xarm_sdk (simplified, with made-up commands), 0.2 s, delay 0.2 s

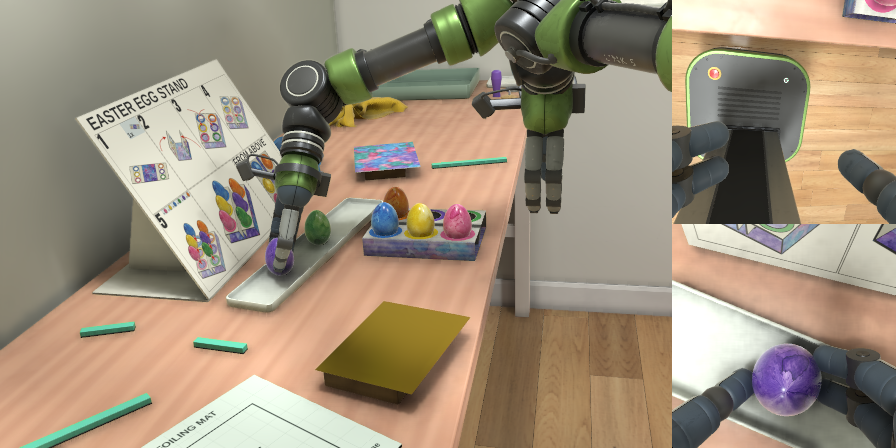R 578 -13 35, 29 11 -95, 36 -93 0, 34, tips 0 -25 144, 12 26 146, -12 26 146. L 209 -26 142, 1 -14 -99, 2 -99 14, 65, tips 0 41 141, 12 -40 142, -12 -41 142. Base. Camera 141 859 462, 34 -86 -37, -94 -33 -9
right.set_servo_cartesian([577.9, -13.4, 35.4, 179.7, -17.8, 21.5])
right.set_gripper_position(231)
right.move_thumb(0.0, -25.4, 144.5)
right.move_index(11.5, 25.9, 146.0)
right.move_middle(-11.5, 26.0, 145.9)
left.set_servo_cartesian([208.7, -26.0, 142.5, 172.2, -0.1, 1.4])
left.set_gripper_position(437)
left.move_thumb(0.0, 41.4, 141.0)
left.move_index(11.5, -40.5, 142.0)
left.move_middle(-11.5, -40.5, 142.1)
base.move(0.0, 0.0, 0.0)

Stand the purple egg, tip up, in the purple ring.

right.set_servo_cartesian([578.8, -13.1, 50.7, 179.7, -17.8, 21.5])
right.set_gripper_position(131)
right.move_thumb(0.0, -18.8, 143.0)
right.move_index(11.5, 19.9, 145.0)
right.move_middle(-11.5, 19.0, 144.9)
left.set_servo_cartesian([208.7, -26.0, 142.5, 172.2, -0.2, 1.4])
left.set_gripper_position(436)
left.move_thumb(0.0, 41.3, 141.1)
left.move_index(11.5, -40.3, 141.9)
left.move_middle(-11.5, -40.2, 141.4)
